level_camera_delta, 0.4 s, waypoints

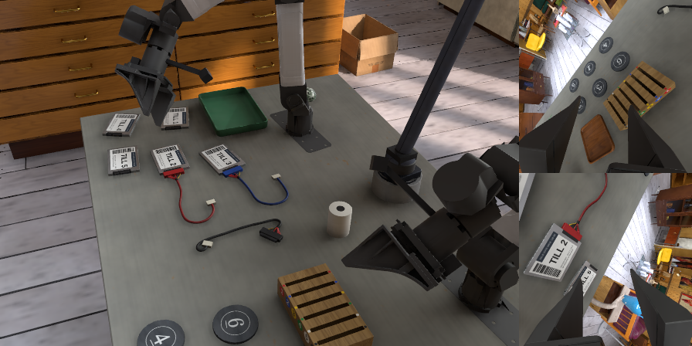R -234 592 986, -32 66 -68, -13 -74 -66, 75. L 136 562 531, -76 60 -25, 34 70 63, 75. Camera 1534, 0 61 80, 100 1 0

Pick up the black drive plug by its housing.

R478507501499517459500 L472500552459522464500
